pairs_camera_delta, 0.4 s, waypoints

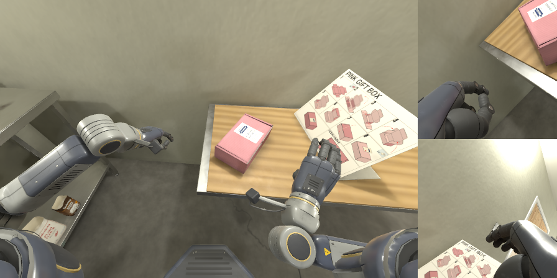R 280 54 441, 49 -24 83, 26 -87 -41, 90, tips 15 -6 125, 21 99 126, 4 99 126, -13 99 122, -28 99 105. L -173 46 552, 2 64 76, -30 73 -61, 0, tips 33 -78 94, 29 -110 122, 5 -40 64, -10 -38 59, -22 -37 55. Base. Head 0 49. Camera 1365, 0 -66 -75

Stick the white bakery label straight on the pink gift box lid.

R: position x=+1 y=+1 z=-4 rotation rx=-0.1 ry=+0.1 rz=+0.2 grip=-1 thumb thumb_x=+0 thumb_y=+0 thumb_z=+0 index index_x=+0 index_y=+0 index_z=+0 middle middle_x=+0 middle_y=+0 middle_z=+0 ring ring_x=+0 ring_y=+0 ring_z=+0 little little_x=+0 little_y=+1 little_z=+0 | L: position x=-21 y=+7 z=+0 rotation rx=-0.9 ry=-5.6 rz=-5.3 index index_x=+1 index_y=+0 index_z=+0 middle middle_x=+0 middle_y=+0 middle_z=+0 ring ring_x=+0 ring_y=+0 ring_z=+0 little little_x=+1 little_y=+0 little_z=+0 | base forward=+0 left=+0 turn_left=+0.0
